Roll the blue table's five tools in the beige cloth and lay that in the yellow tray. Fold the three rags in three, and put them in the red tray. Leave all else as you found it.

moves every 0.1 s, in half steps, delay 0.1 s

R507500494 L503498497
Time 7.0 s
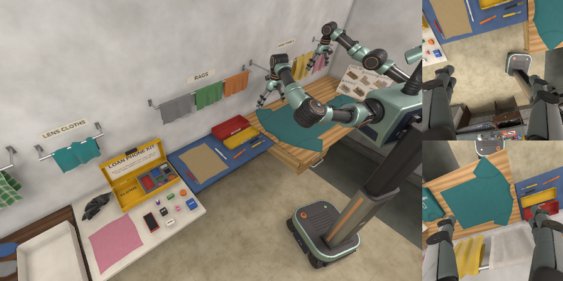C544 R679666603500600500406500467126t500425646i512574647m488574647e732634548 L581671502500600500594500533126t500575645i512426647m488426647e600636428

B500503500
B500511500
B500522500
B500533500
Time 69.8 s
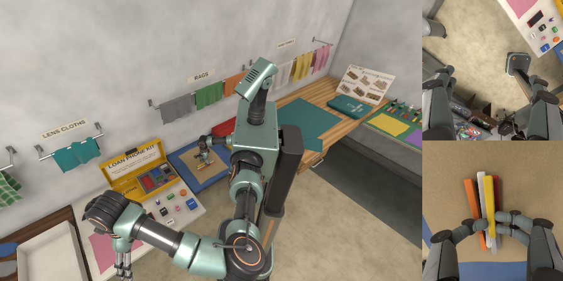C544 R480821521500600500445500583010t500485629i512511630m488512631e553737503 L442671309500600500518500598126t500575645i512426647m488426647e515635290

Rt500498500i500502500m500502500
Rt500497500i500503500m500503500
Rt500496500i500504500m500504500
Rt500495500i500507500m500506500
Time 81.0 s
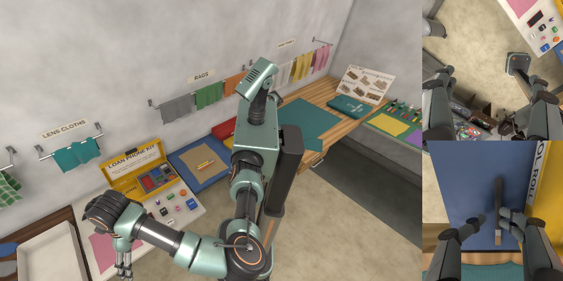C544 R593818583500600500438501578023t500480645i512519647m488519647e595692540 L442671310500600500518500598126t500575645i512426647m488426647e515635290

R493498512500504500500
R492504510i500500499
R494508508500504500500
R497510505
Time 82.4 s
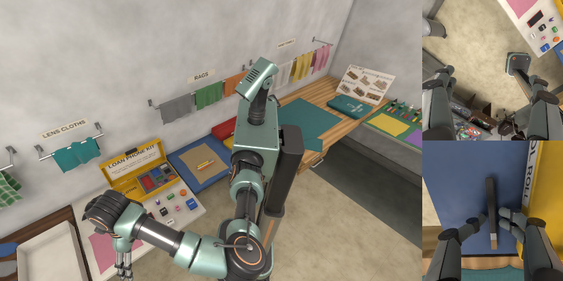C544 R591821585500600500440500580022t500480645i512519647m488519647e593698538 L442671309500600500518500598126t500575645i512426647m488426647e515635290

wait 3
Rt500504500i500495500m500495500
R500500500
Rt500504500i500494500m500494500
Rt500504500i500494500m500494500
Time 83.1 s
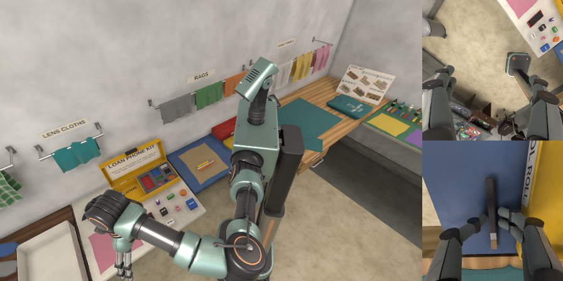C544 R591821585500600500439500580014t500483645i512515647m488515647e593698538 L442671310500600500518500598126t500575645i512426647m488426647e515635290

Rt500504500i500495500m500495500
Rt500502500i500494500m500494500
Rt500502499i500498499m500498499
Rt500505498i500496498m500496498
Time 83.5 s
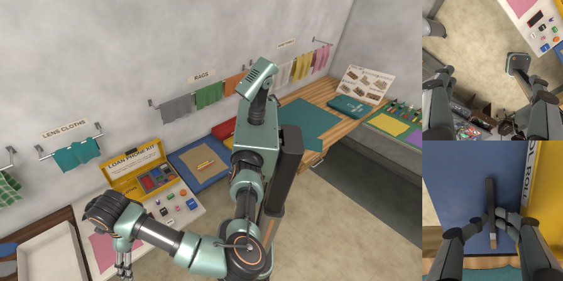C544 R591820585500600500439500580010t500484646i512511647m488511647e593698539 L442671309500600500518500598126t500575645i512426647m488426647e515635290

R502500500t500507497i500496497m500496497
Rt500508497i500495498m500495498
R502500500
Rt500507498
hold
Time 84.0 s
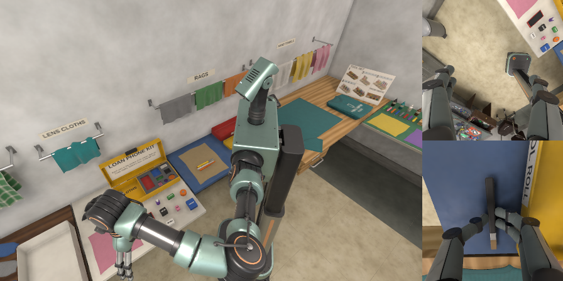C544 R591821585500600500440500580009t500486645i512512647m488512647e593698538 L442671310500600500518500598126t500575645i512426647m488426647e515635290

hold
hold
hold
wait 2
R500496500
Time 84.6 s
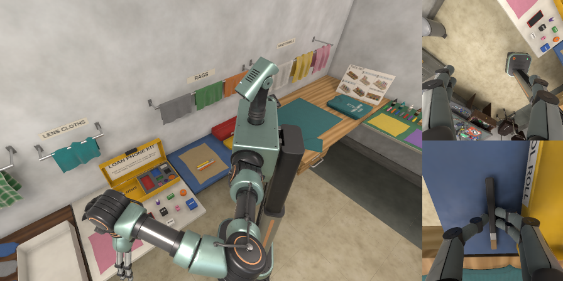C544 R591821585500600500440500580009t500486645i512512647m488512647e593698538 L442671310500600500518500598126t500575645i512426647m488426647e515635290

R500490500
R500486500
R500484500
R493486496
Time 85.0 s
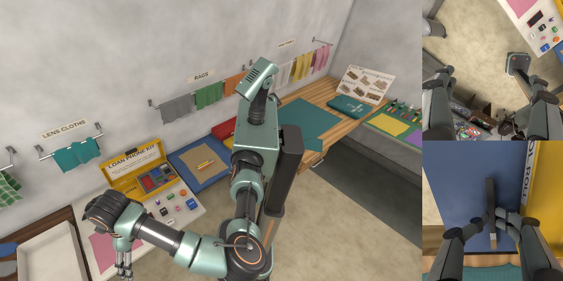C544 R591818585500600500439500580009t500486645i512512647m488512647e594694540 L442671310500600500518500598126t500575645i512426647m488426647e515635290

R483488490
R471488482
R459486475
R446486466
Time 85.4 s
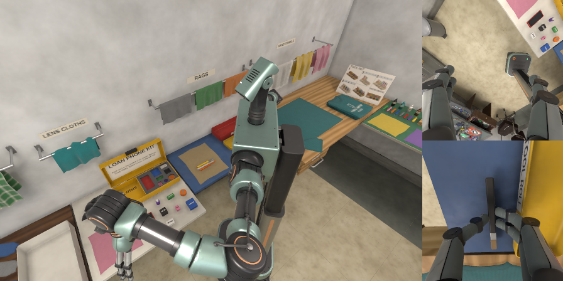C544 R584816580500600500439500580009t500486645i512512647m488512647e594689543 L442671310500600500518500598126t500575645i512426647m488426647e515635290

R436486458
R430486455
R430486455
R431488455498502500500
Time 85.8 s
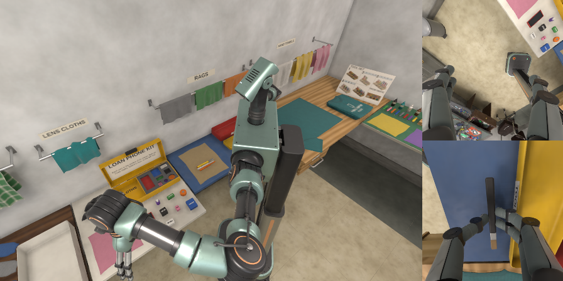C544 R569813571500600500439500579009t500486645i512512647m488512647e592682547 L442671310500600500518500598126t500575645i512426647m488426647e515635290

R431488455
R434490456500502502500
R431490455500502502500
R433492454
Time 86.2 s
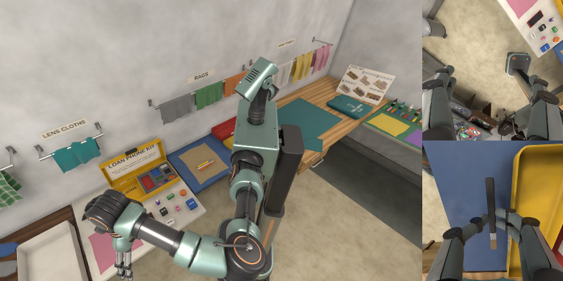C544 R557811563500600500440500580009t500486645i512512647m488512647e589681549 L442671310500600500518500598126t500575645i512426647m488426647e515635290

R431492455
R433494454500502500500
R433496454
R431498455
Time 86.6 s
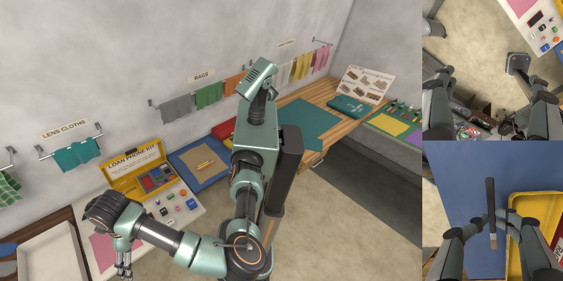C544 R540810552500600500441500581009t500486645i512512647m488512647e589688546 L442671310500600500518500598126t500575645i512426647m488426647e515635290

R430498457
R431498455
R431500455
R430500457500502500500
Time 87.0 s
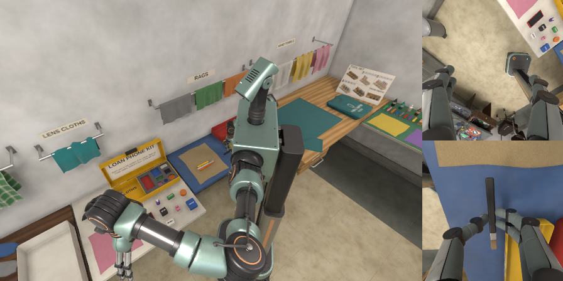C544 R526810543500600500441500581009t500486645i512512647m488512647e589702538 L442671310500600500518500598126t500575645i512426647m488426647e515635290

R430500457
R430498457
R432498459
R430498457
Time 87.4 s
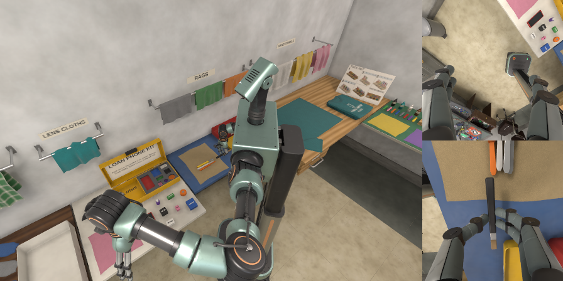C544 R513810535500600500442500581009t500486645i512512647m488512647e583717527 L442671309500600500518500598126t500575645i512426647m488426647e515635290

R430500457
R430500459
R430500457500502500500
R432498457
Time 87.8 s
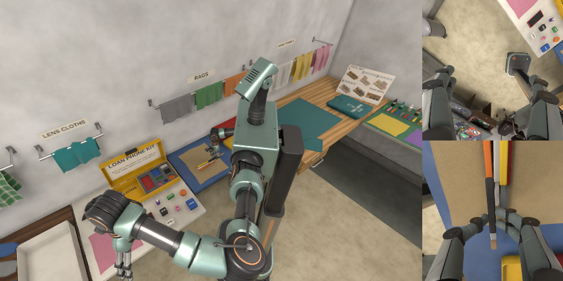C544 R496810525500600500442500582009t500486645i512512647m488512647e573729515 L442671309500600500518500598126t500575645i512426647m488426647e515635290

R434500458
R444506464
R458514473
R473518482
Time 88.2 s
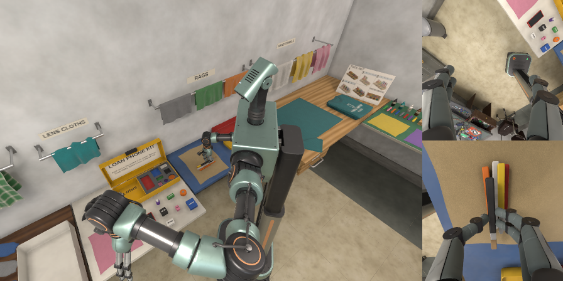C544 R485812519501600500442500582009t500486645i512512647m488512647e561736504 L442671309500600500518500598126t500575645i512426647m488426647e515635290

R483518490
R493510496
hold
hold
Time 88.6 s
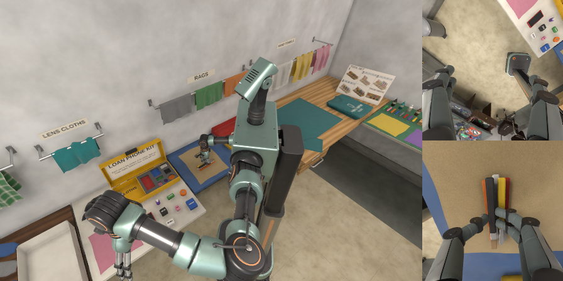C544 R483814517500600500442500582009t500486645i512512647m488512647e558737502 L442671309500600500518500598126t500575645i512426647m488426647e515635290

hold
hold
R502500501
R501502504
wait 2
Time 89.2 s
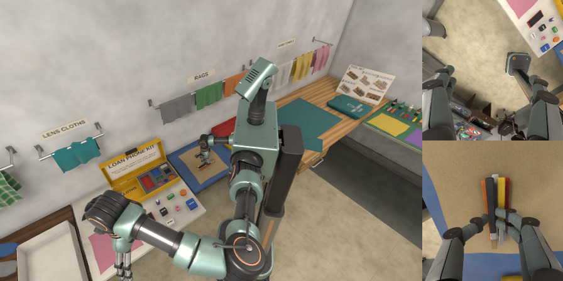C544 R482815517500600500442500582009t500486645i512512647m488512647e558737502 L442671309500600500518500598126t500575645i512426647m488426647e515635290

hold
hold
Rt500503499i500498499m500498499
Rt500499500i500501500m500501500
Rt500498500i500502500m500502500
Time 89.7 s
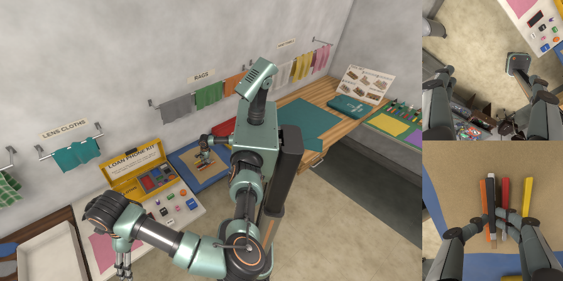C544 R482815517500600500442500582011t500485646i512513647m488513647e558737502 L442671309500600500518500598126t500575645i512426647m488426647e515635290

Rt500497500i500503500m500503500
Rt500496500i500504500m500504500
Ri500505500m500505500
hold
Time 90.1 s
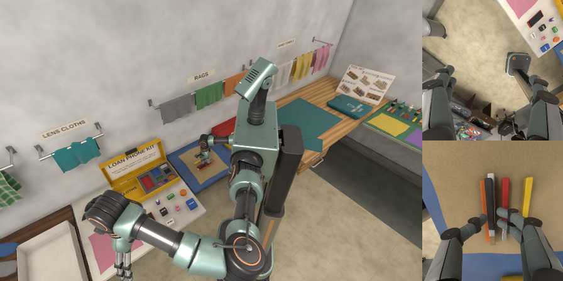C544 R482815517500600500442500582019t500481646i512517647m488517647e558737502 L442671309500600500518500598126t500575645i512426647m488426647e515635290

hold
hold
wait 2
R504488499
R504478499500498500500
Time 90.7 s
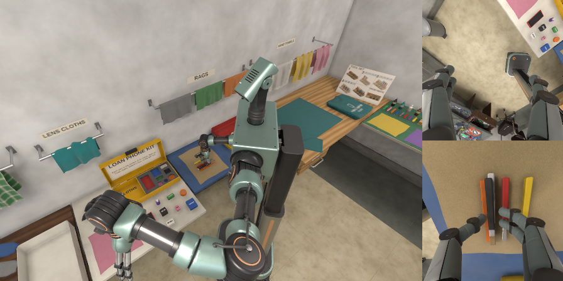C544 R483814517500600500442500582022t500480646i512519647m488519647e558737502 L442671309500600500518500598126t500575645i512426647m488426647e515635290

R506464499500496500500
R510456498500490500500
R516448500500482500500
R525446500500472500500
